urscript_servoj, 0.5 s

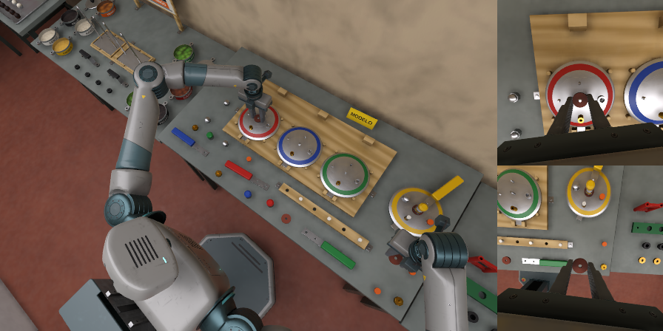R joints 97 68 -75 108 -80 110 -138, 516 -438 1048, 0 0 -100, 0 -100 0, 37. L joints 105 39 -113 89 -78 77 -122, 666 270 906, 0 0 -100, 20 -98 0, 36. Torso joints 642. Base. Camera 254 -238 1961, 19 34 -92, 68 -72 -12
servoj([1.6937, 1.1889, -1.3013, 1.8920, -1.4015, 1.9142, -2.4021]) # right
rq_move(182) # right
servoj([1.8297, 0.6854, -1.9657, 1.5578, -1.3620, 1.3493, -2.1355]) # left
rq_move(184) # left
set_torso([0.642])
set_base([0.000, 0.000, 0.0000])

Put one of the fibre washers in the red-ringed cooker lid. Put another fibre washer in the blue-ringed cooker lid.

servoj([1.6786, 1.1548, -1.3066, 1.9030, -1.4078, 1.8943, -2.3603]) # right
rq_move(202) # right
servoj([1.8175, 0.6843, -1.9678, 1.5548, -1.3705, 1.3400, -2.1361]) # left
rq_move(162) # left
set_base([0.000, 0.000, -0.0002])
